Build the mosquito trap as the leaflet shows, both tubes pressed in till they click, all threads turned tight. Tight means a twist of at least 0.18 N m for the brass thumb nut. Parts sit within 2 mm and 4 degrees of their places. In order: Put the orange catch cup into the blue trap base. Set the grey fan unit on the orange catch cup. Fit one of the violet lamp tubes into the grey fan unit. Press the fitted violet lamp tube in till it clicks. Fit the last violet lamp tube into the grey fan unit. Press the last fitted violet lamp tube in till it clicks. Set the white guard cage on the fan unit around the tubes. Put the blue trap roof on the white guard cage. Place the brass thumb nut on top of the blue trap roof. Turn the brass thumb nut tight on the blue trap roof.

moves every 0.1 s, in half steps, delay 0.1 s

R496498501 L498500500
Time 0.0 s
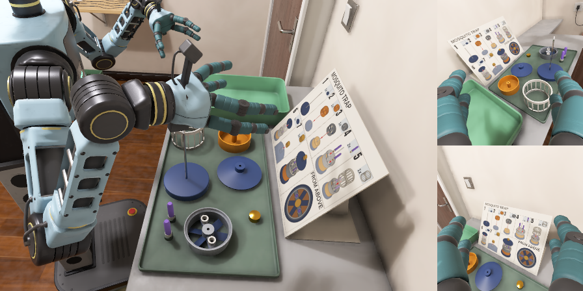C543 R513566350585520549549508413112t519434631i519566631m481566631r481434631e431623318 L473597471561531427421520442112t519566631i519434631m481434631r481566631e388636521

B497500495
B490500483
L494498499 B481501466
B472501450
B465502439
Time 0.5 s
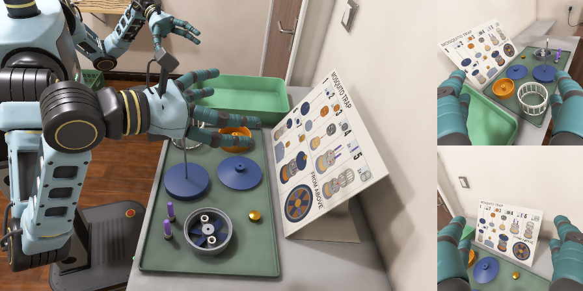C543 R503567340588520543542508410112t519434631i519566631m481566631r481434631e423624315 L472598464556532423417520448112t519566631i519434631m481434631r481566631e389636519

R493498498 B461502433
B461502431
B463502434
B468502442
B475502455
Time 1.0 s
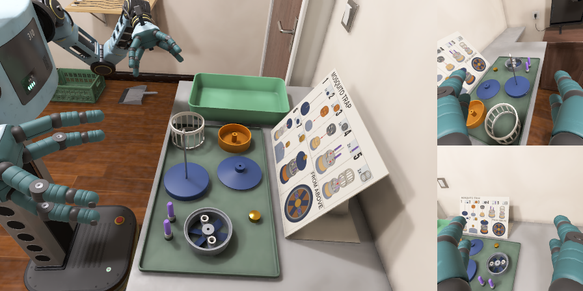C543 R459566308596520521519508402112t519434631i519566631m481566631r481434631e377623303 L459597435536532412407520470112t519566631i519434631m481434631r481566631e394636510

B483501471
B493500488
hold
hold
hold
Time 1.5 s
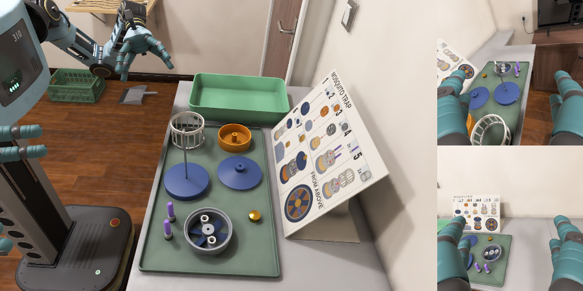C543 R446566301597520514512508401112t519434631i519566631m481566631r481434631e359623302 L455597428529532410405520476112t519566631i519434631m481434631r481566631e395636506

hold
hold
hold
hold
hold
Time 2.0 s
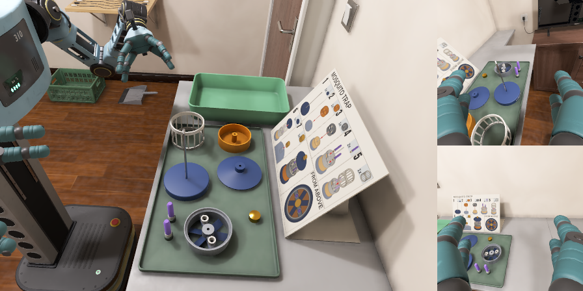C543 R446566301597520514512508401112t519434631i519566631m481566631r481434631e359623302 L455597428529532410405520476112t519566631i519434631m481434631r481566631e395636506

Lt500502499i500498499m500498499r500502499
Lt500509496i500491496m500491496r500509496
Lt500519489i500481489m500481489r500519489
Lt500524484i500476484m500476484r500524484
Lt500520486i500479485m500479485r500521485
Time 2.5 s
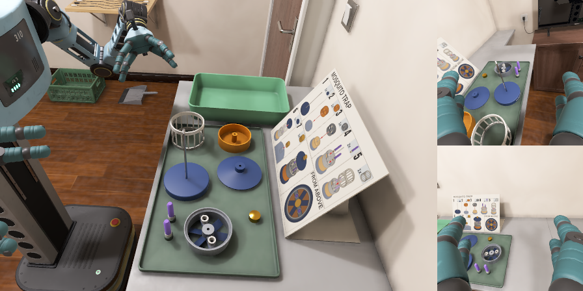C543 R446566301597520514512508401112t519434631i519566631m481566631r481434631e359623302 L455597428529532410405520476112t519579624i519423625m481423625r481577625e395636506

hold
hold
hold
hold
Rt500498499i500502499m500502499r500498499
Rt500491496i500510496m500510496r500490496
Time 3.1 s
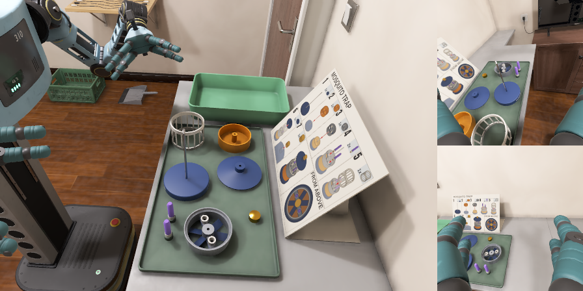C543 R446567301597520514512508401112t519434631i519566631m481566631r481434631e359623302 L455597428529532410405520476112t519595613i519406613m481406613r481594613e395636506

Rt500481489i500520489m500520489r500480489
Rt500476484i500525484m500525484r500475484
Rt500480486i500520485m500520485r500480485
hold
hold
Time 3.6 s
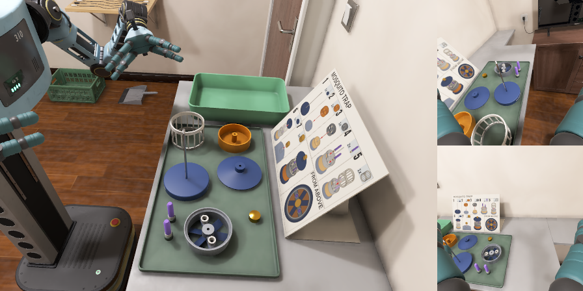C543 R446567301597520514512508401112t519408615i519591616m481591616r481409616e359623302 L455597428529532410405520476112t519595613i519406613m481406613r481594613e395636506

hold
hold
R506510508498498501500t500513508i500487508m500487508r500513508 L508506504500498500500t500487509i500513509m500513509r500487509
R516524516497496502500i500487509m500487509r500513509 L522514507501496502500t500486509
R533550530495488506500t500511506i500487508m500487508r500513508 L547530511502490506500i500512508m500512508r500488508
R550572543492482510500t500511507i500489507m500489507r500511507 L571546514504484509500t500490506i500511507m500511507r500489507
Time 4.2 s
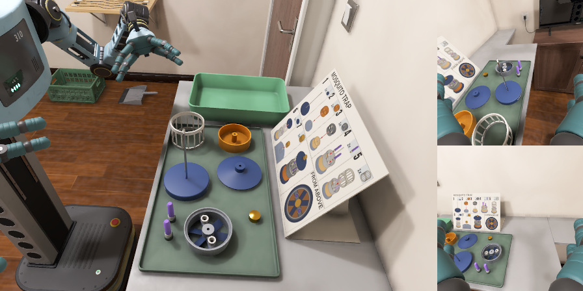C543 R448569302597521515514507401112t519417620i519583621m481583621r481417621e359624302 L457599429530532410405520475112t519583621i519415620m481415620r481585620e395636506

R564590553492478513500t500503502i500496502m500496502r500504502 L590558517506478513500t500489507i500510506m500510506r500490506
R570600558490476514500t500513507i500482508m500482508r500518508 L600566518508476514500t500494504i500509505m500509505r500491505e522498487
R572606562489474515500t500502501i500496502m500496502r500504502 L604568520508474514500t500494503i500507504m500507504r500493504e528498480
R574608563489472515500t500512505i500482507m500482507r500518507 L606572519507472517500t500499500i500502501m500502501r500498501
R575608562488472518500t500499500i500504499m500504499r500496499 L607572518509472516500t500492504i500512505m500512505r500489505
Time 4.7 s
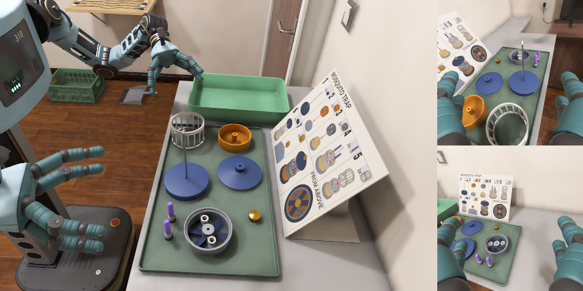C543 R462588313591531528529502404112t519428627i519569628m481569628r481431628e358625303 L476611431539539417408512463112t519572627i519427627m481427627r481573627e399635504

R575608562488472518500 L607572518509472516500t500498502i500503502m500503502r500497502
R574608560487474516500 L607574518508472514500t500491503i500516505m500516505r500484505
R574608560489474515500 L606574516508472514500t500502499i500498499m500498499r500502499e541490464
R572608562489474515500 L605576514508472514500e543488457
R572608562489474515500e575484496 L603578511508472514500i500493498m500493498r500507498e547486455
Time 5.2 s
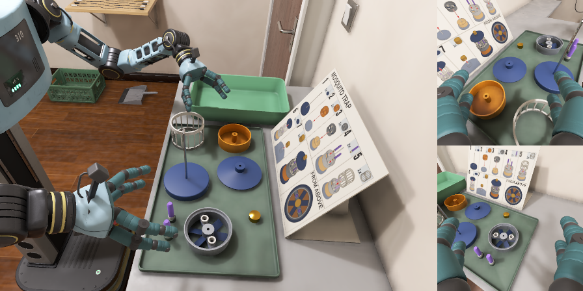C543 R478610326580544542546500411112t519427627i519573628m481573628r481428628e364621300 L499626434549548427415505447112t519567630i519436631m481436631r481564631e406633499

R573608559487474516500e586498511 L597578506508472514500e547482455
R573608559487474516500e594512527 L586576501508474514500e544482455
R570606558487474516500e596518540 L565562499507480510500
R565600557489476515500 L543548495505486507500
R550580548491480511500
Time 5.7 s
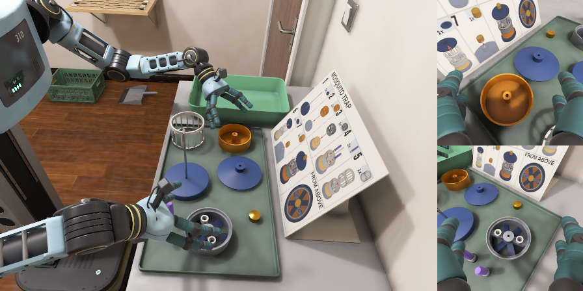C543 R493633337565556551562500421112t519427627i519573627m481573627r481427627e381621302 L517641434555556438425500434112t519570629i519431629m481431629r481570629e415630490

R534558535493486507500 L506512498
R517534520 L500502500
R507516510
hold
hold
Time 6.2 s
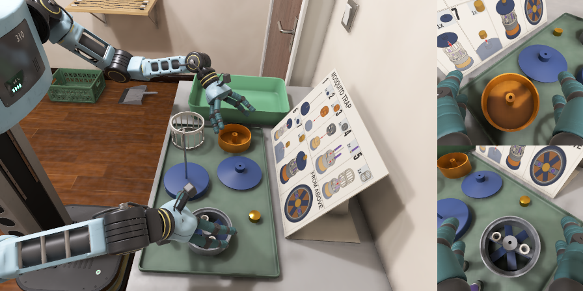C543 R499643342559560554568500426112t519427627i519573627m481573627r481427627e391623307 L519644434556557440427500432112t519570629i519431629m481431629r481570629e416630488

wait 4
R496496501 L497496502
hold
R495496503
L497498502
R497498502
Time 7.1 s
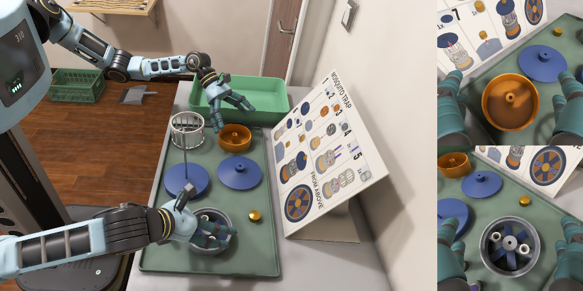C543 R499643342559560554568500426112t519427627i519573627m481573627r481427627e391623307 L519644434556557440427500432112t519570629i519431629m481431629r481570629e416630488

hold
hold
L499504498
L502514496
L508528490
L510540486
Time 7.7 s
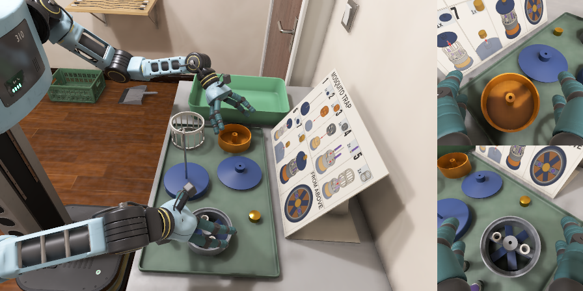C543 R499643342559560554568500426112t519427627i519573627m481573627r481427627e391623307 L519645434556557440426500432112t519570629i519431629m481431629r481570629e416630488

L511546488
L506548491
L502542496
L499532498t500495502i500506502m500506502r500493502
L498520501t500489502i500512502m500512502r500487502
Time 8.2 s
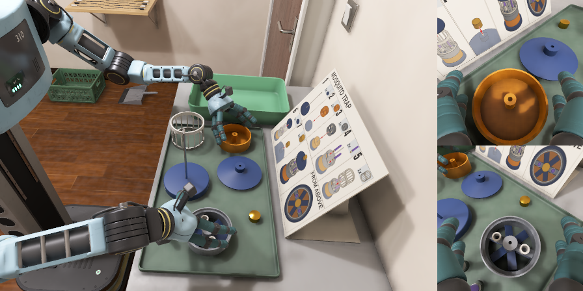C543 R499643342559560554568500426112t519427627i519573627m481573627r481427627e391623307 L521654431556557439426500432112t519570629i519431629m481431629r481570629e417630485

hold
L498504501t500493501i500507501m500507501r500493501
Lt500498502i500503502m500506503r500494503
Lt500495502i500509503m500513504r500487504
Lt500490503i500517504m500521505r500479505
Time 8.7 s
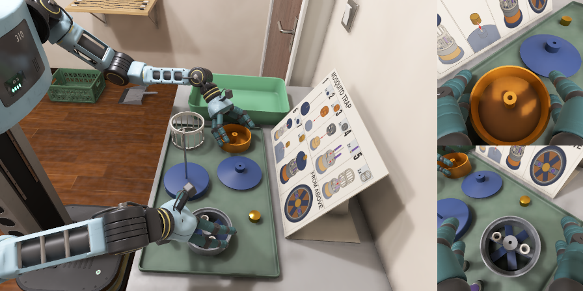C543 R499643342559560554568500426112t519427627i519573627m481573627r481427627e391623307 L521656431556557440427500432100t519559632i519442632m481437631r481562631e416630485

hold
hold
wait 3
Li500501500
L498498501
L498488501
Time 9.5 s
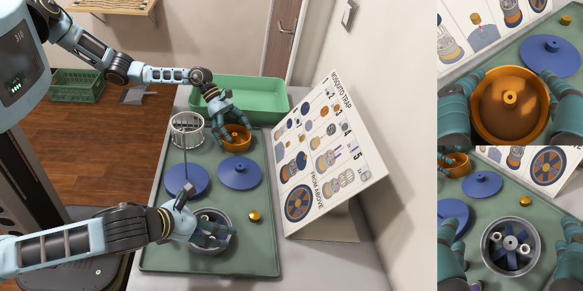C543 R499643342559560554568500426112t519427627i519573627m481573627r481427627e391623307 L521656431556557440427500432074t519549634i519459636m481439631r481561631e416630485

L497470500
L491438491500502500500e507492500
L482412481500504500500e510490500
L471394466500508500500e512488499
L463388455500510500500e515484497
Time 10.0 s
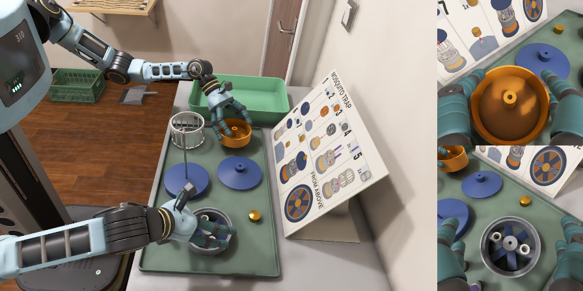C543 R499643342559560554568500426112t519427627i519573627m481573627r481427627e391623307 L520646429555557439426500433074t519549634i519459636m481439631r481561632e417630485

L458386447500512500500e520480493
L454388442500512500500e522478490
L449392438500512500500e523478484
L446394433499514498500
L443398430498514501500
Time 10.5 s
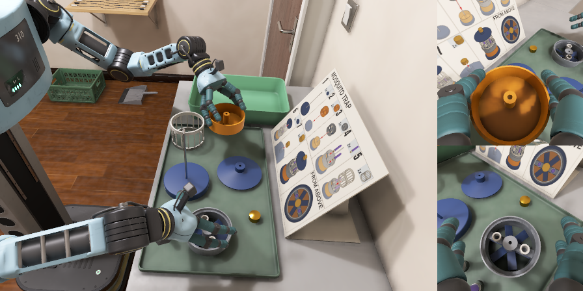C543 R499643342559560554568500426112t519427627i519573627m481573627r481427627e391623307 L511624418550557435421500439074t519549634i519459636m481439631r481561632e420626484

L442400428498514501500
L440406425498514501500
L438414422500514500500e527472459
L433422415500514500500e523476452
L430436410500512500500e518480449
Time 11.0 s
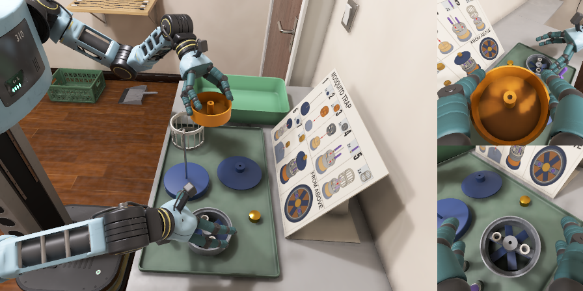C543 R499643342559560554568500426112t519427627i519573627m481573627r481427627e391623307 L499605403544557431416500446074t519549634i519459636m481439631r481561632e426621479

L430462410500510500500e508490453
L431488416500508500500
L448508436
L463516458497504500500
L480514478
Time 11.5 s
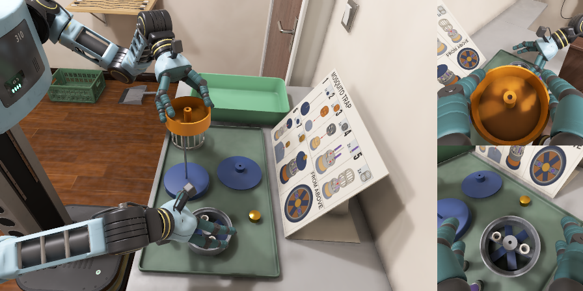C543 R499643342559560554568500426112t519427627i519573627m481573627r481427627e391623307 L486600386540558429413500451074t519549634i519459636m481439631r481561632e427619470

hold
L494502499
hold
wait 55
L498500504
L496504505
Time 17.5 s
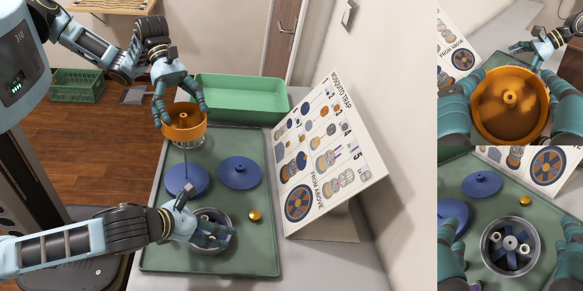C543 R499643342559560554568500426112t519427627i519573627m481573627r481427627e391623307 L484602384539557428412500452074t519549634i519459636m481439631r481561632e426621469

L496510505
L497516502
L497522502
L497528502
L497538502
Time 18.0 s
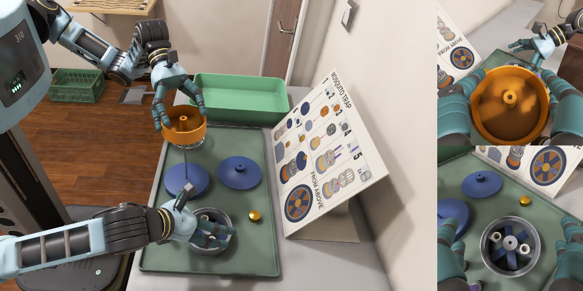C543 R499643342559560554568500426112t519427627i519573627m481573627r481427627e391623307 L484605384539557428412500452074t519549634i519459636m481439631r481561632e425622470

L498552504e477526506
L500568503e471534508
L497580502e467536509
L497588502e465536512
L497592502e465534512
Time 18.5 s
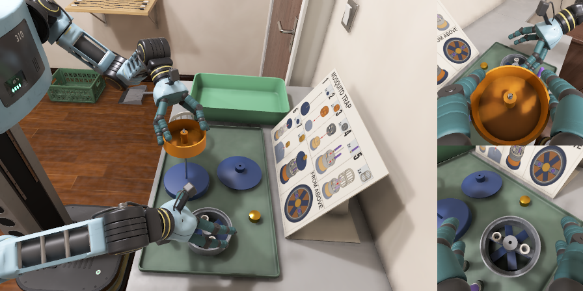C543 R499643342559560554568500426112t519427627i519573627m481573627r481427627e391623307 L484617384539557428412500452074t519549634i519459636m481439631r481561632e421627472

L497592502e465532512
L497592502e466530511
L497592502e467528509
L498592501
L497586502
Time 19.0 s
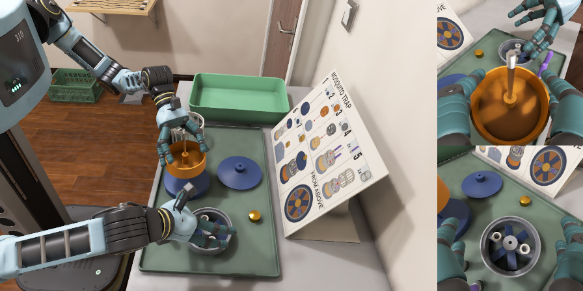C543 R499643342559560554568500426112t519427627i519573627m481573627r481427627e391623307 L484636384539557428412500452074t519549634i519459636m481439631r481561632e413634475

L497578502
L497560502
L498542504
L498522504
hold
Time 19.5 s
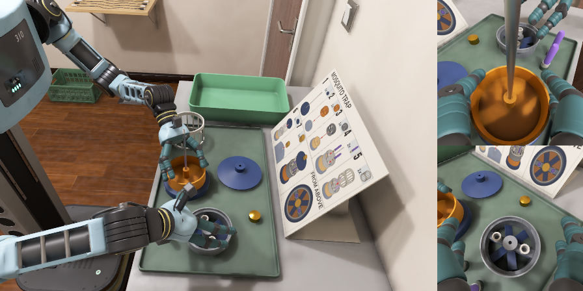C543 R499643342559560554568500426112t519427627i519573627m481573627r481427627e391623307 L484650384539557428412500452074t519549634i519459636m481439631r481561632e409637476

Lt500505499i500493499m500513503r500487503
L498498501t500515497i500480497m500500501r500500501
Lt500520495i500472494m500492498r500508498
Lt500516495i500477494m500491497r500509497
Li500486495m500492497r500509497
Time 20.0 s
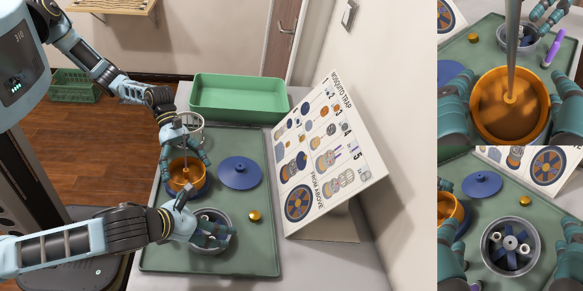C543 R499643342559560554568500426112t519427627i519573627m481573627r481427627e391623307 L484650385539557428412500452110t519565631i519439633m481434631r481565631e409638476

Lm500496498r500504498
Lm500499499
hold
R500502503 L495494506
R502508506 L488486518
R507518510 L479468537500496500500e484508523
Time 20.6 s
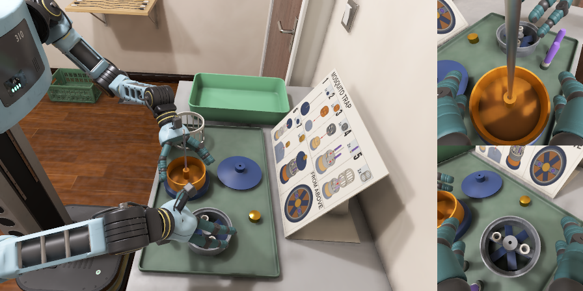C543 R499643342559560554568500426112t519427627i519573627m481573627r481427627e391623307 L484650385539557428412500452112t519570629i519430629m481429628r481571628e409638476

R510532515 L466448560500490500500
R511542516 L459430580500480500500
R510548515 L453420597501472502500
R505544511 L451422608502464503500t500489502i500513502m500510503r500489503e461512552
R503536505 L449430616502460503500e455510551
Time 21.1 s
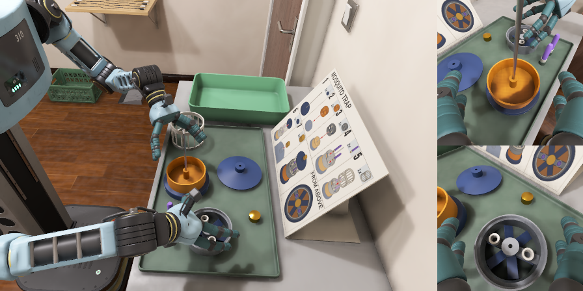C543 R501650345559560554568500426112t519427627i519573627m481573627r481427627e392625310 L477638399547557433418500442112t519570629i519430629m481430628r481571628e404640484

R500526503t500511504i500487504m500487504r500513504 L448450622502460503500t500490501i500510501e446510552
L451474625504462502500t500486501i500513501m500514501r500486501e435508560
R497506502 L459494612504468502500t500487500i500513500m500513500r500488500e434506559
Rt500508501i500493501m500497501r500503501 L468508586501478502500t500487500i500512500m500512500r500489500e441502549
R498502501i500495500 L480512555501488502500t500488500i500511500m500511500r500489500
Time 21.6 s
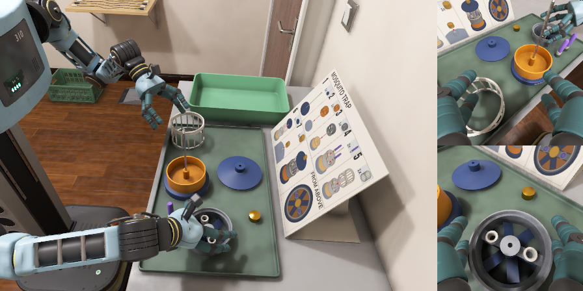C543 R502654345559560554568500426107t519438631i519561631m481566629r481434630e393626312 L469631422562559448435500424083t519549631i519450631m481448631r481552631e393642496

Rt500505500i500495500 L489510530t500487500i500512500m500512500r500489500
Rt500502501i500495501m500489503r500510503 Lt500487500i500512500m500512500r500489500
Rt500510502i500483503m500476505r500524505 Lt500488500i500512500m500511500r500489500
Rt500520503i500469502m500461505r500539505 Lt500488500i500512500m500512500r500489500
Rt500525501i500462499m500452503r500548503 Lt500489500i500512500m500512500r500488500
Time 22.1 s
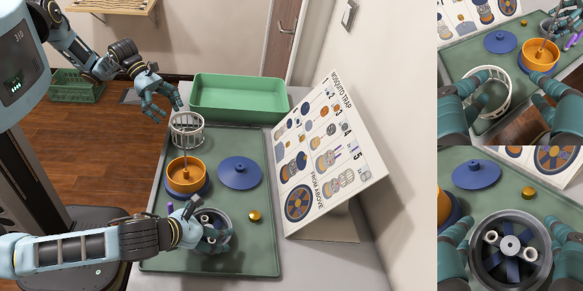C543 R502655345559560554568500426085t519448632i519549633m481565630r481435630e393626312 L467633428563559450438499422048t519530631i519466631m481463631r481537631e388642501

Rt500516500i500473498m500455503r500545503 Lt500495500i500512500m500512500r500488500
Rt500484497i500524497m500489501r500510501 Lt500496500i500505500m500511500r500488500
Rm500488501r500512501 Li500505500m500506500r500494500
Rt500481498m500486502r500514501 L500500500t500499500i500502500m500502500r500498500
Rm500483503r500516502 Lt500495499i500510498m500507498r500493498
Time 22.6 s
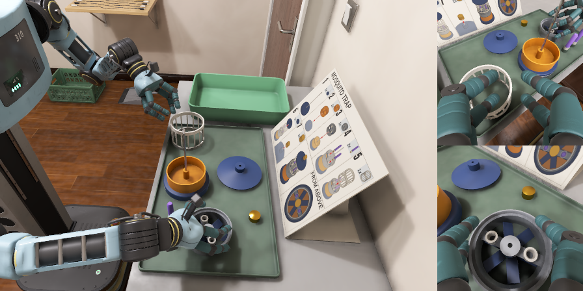C543 R502655345559561554568500426082t519448632i519547633m481565628r481435629e393626312 L468633428563560450438499422028t519521631i519478631m481478631r481523631e388642501

Rm500481503r500518503 L498500501t500499500i500501500m500502500r500498500
Rm500480504r500519504 Lm500501500r500498500
Rm500479504r500520504
Rm500477504r500522504
R498498501m500476504r500523504
R498486501m500474504r500525504
R498470501m500473504r500526504
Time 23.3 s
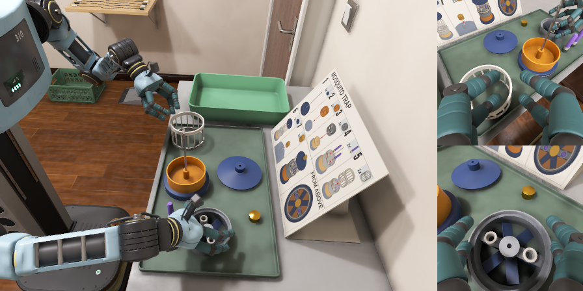C543 R502655345559560554568500426094t519445631i519555631m481563628r481437628e393626312 L468633428563560450438499422024t519520631i519480631m481480631r481520631e388642501

R496438505500502500500m500471504r500528504
R492410510500506500500m500470504r500530505
R489386520500510500500m500468504r500531505e506478484
R485372530502516499500m500467504r500533505e509478484
R481368543502518499500m500465504r500535504e514478488
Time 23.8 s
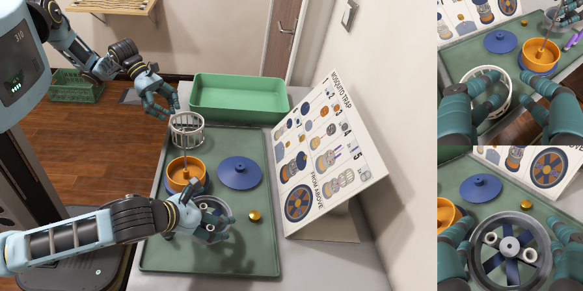C543 R501640347560561552565500424094t519445631i519555631m481563629r481436629e393623309 L468633427563560450438500422024t519520631i519480631m481480631r481520631e387642501

R478366549502520499500m500464504r500536504e521476492
R474372560500520500500m500462503r500538503e529476499
R471374567499520498500m500460503r500540503e537476508
R466382577500520497500m500459503r500541503e547476518
R464388584502520499500m500457503r500543503e556478527
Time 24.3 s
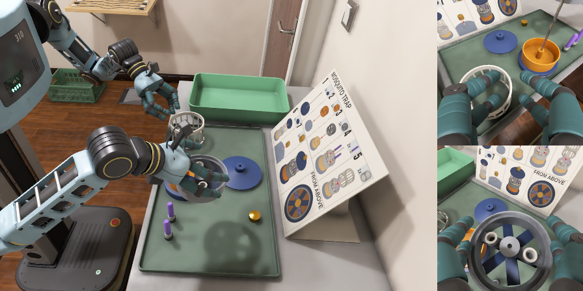C543 R497614357568560542553500415094t519445631i519555631m481563629r481436629e397619308 L468633428563560450438500422024t519520631i519480631m481480631r481520631e388642501

R458400593502520499500m500456502r500544502e562478537
R455416603500520500500m500454502r500546502e568480548
R453448607500518500500m500453501r500547501e559490554
R454480605502514499500m500451501r500549501
R462506585502508499500m500450500r500550500
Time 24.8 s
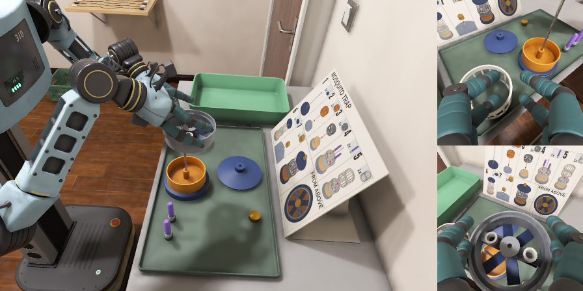C543 R489598377573560532541500409094t519445631i519555631m481563629r481436629e409615315 L468633428563560450438499422024t519520631i519480631m481480631r481520631e387641501

R471518559502504499500m500449500r500551500
R483516531r500552500
R490510514
hold
hold
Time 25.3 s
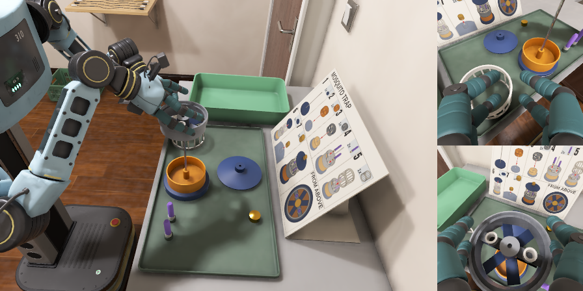C543 R485600387574559531538500408094t519445631i519555631m481563629r481436629e412616320 L468633428563560450438499422024t519520631i519480631m481480631r481520631e388642501

hold
R497500500502502496500
R498502497505502494500
R498510497505502494500
R498518497
R496526498
